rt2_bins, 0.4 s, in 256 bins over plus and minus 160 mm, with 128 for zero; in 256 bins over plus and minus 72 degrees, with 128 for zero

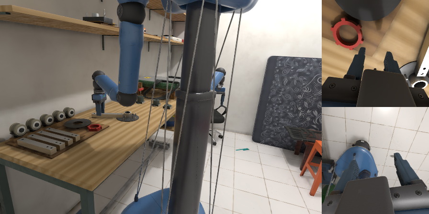R 200 -523 128, 0 0 -100, -57 -82 0, 76. L 428 264 91, 1 0 -100, 79 -62 1, 42. Base. Camera -716 576 483, 80 -53 -29, -54 -84 5

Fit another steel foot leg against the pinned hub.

0 128 128 128 128 128 128 49 79 196 126 128 128 116 142 128 128 128
